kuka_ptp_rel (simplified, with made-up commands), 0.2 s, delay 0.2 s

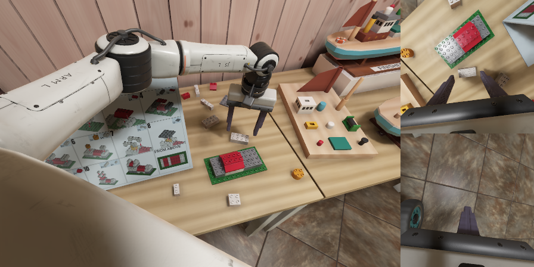R joints -16 9 9 28 -87 -3 -98, 73 -423 333, 19 -27 -94, -5 -96 26, 0. L joints 82 10 -96 57 -93 79 -121, 570 75 806, 0 0 -100, -21 98 0, 80. Torso joints 343. Base. Head 25 52. Camera 138 32 1305, 56 26 -79, 42 -91 0

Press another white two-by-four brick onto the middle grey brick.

L: PTP_REL {A1 -1.56, A2 -0.89, A3 -0.48, A4 -1.97, A5 -0.52, A6 -1.48, A7 -0.82}
